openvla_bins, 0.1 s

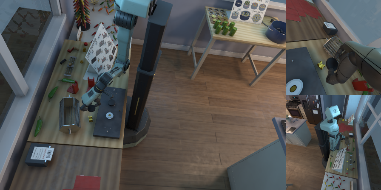R -352 89 1387, -14 57 81, -85 35 -39, 29, tips 22 23 130, 22 87 131, 8 54 75, -13 52 68. Base. Camera 1352, 15 -56 -81

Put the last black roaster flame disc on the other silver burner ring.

147 135 135 132 112 108 30 128 128 128 128 128 128 128 128 128 128 128 128 128 128 128
